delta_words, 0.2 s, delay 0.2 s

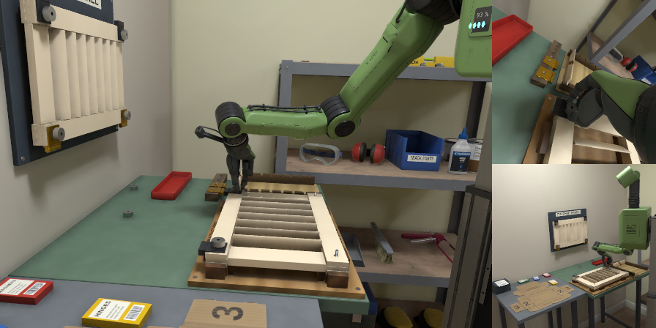R -12 302 1005, 3 100 -2, 30 1 95, 12, tips 12 30 123, 27 60 125, 4 56 124, -10 43 56. Base. Camera 364, 1 23 97, 100 -4 0

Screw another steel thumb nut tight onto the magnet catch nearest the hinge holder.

R left 1 tipaway 0 open 4t500497500i500502500m499502500r500500500 B500500500
